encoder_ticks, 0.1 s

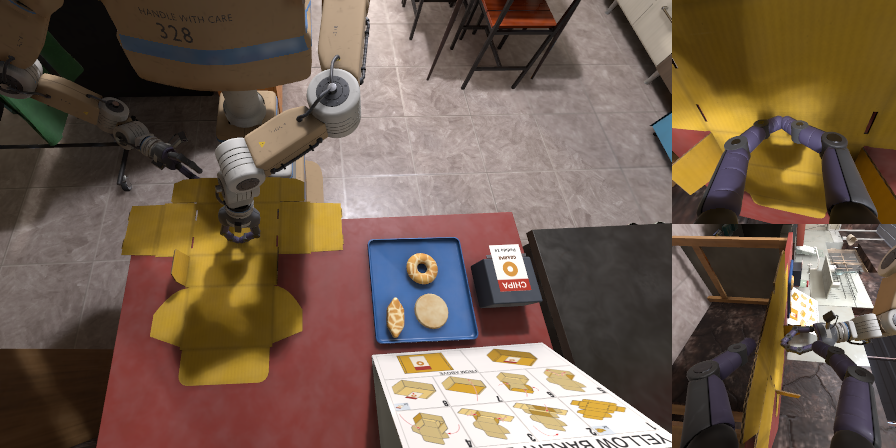R joints 16 50 -100 103 40 20 31, 254 -101 27, 54 84 -9, 5 7 100, 66, tips 0 -42 146, 0 41 147. L joints 79 0 -99 68 -63 -11 65, 436 13 17, 15 -20 -97, 4 98 -20, 0, tips 0 3 143, 0 -6 146. Torso joints 568. Base. Camera 713 211 800, -37 6 -93, 5 100 5
2235,2612,911,3214,2508,2276,2395,66,0,-42,146,0,41,147,2948,2047,921,2821,1330,1926,2783,0,0,3,143,0,-6,146,568,0,0,2048

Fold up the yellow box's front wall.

2237,2612,912,3215,2506,2274,2394,66,0,-41,146,0,41,147,2942,2044,916,2815,1334,1924,2781,0,0,-15,132,0,29,122,568,0,0,2048
